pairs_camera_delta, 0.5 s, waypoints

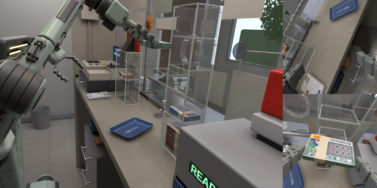R 26 -166 673, 76 51 40, 28 30 -91, 109. L -346 -104 1110, 70 69 17, -43 60 -67, 116. Camera 445, 6 -95 -29

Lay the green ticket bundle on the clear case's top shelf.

R: position x=+24 y=-41 z=-31 rotation rx=+0.4 ry=-5.9 rz=-2.3 grip=-10 | L: position x=+0 y=+0 z=+0
